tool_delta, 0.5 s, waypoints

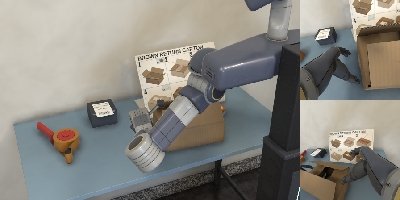R 307 814 1554, -73 68 -11, -28 -14 95, 92, tips 15 -7 125, 24 101 125, 7 100 125, -10 41 66, -22 39 60. L -18 992 1419, 41 88 24, 50 0 -86, 92, tips 15 7 125, 24 -100 125, 7 -100 126, -10 -40 66, -22 -39 59. Base. Camera 1053, -1 51 86, 100 2 0

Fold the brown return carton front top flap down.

R500500500500500500499t500500500m500500500r500500500l500500500 L530534527500500499499t501500500i500501500m500500500r500501500l500500500 B500500500
